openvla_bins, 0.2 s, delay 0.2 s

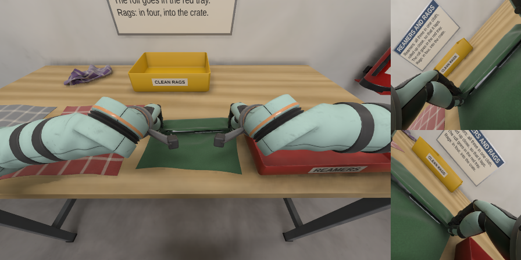R 106 -10 407, 0 46 89, 0 -89 46, 0, tips 12 33 105, 18 41 105, 3 39 105. L -103 -7 405, 0 46 89, 0 89 -46, 0, tips 11 -32 105, 18 -39 104, 3 -38 106. Base. Head 0 22. Camera 306, 0 -71 -70

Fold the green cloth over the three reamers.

128 131 129 128 128 128 0 128 128 128 128 128 128 128 128 128 128 131 129 128 128 128 0 128 128 128 128 128 128 128 128 128 128 128 128 128 128
